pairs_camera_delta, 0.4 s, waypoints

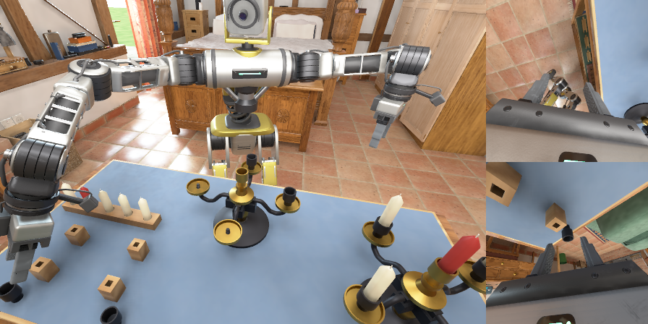R -411 185 413, -38 90 19, 71 42 -56, 50. L 390 -69 653, -1 81 59, -67 43 -61, 67. Base. Camera 488, 1 -81 -59

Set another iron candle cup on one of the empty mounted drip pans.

R: position x=-13 y=+18 z=+2 rotation rx=-2.2 ry=-9.2 rz=-4.4 | L: position x=+0 y=+1 z=+0 rotation rx=+0.3 ry=+0.2 rz=+0.2 | base forward=+0 left=+0 turn_left=+0.0
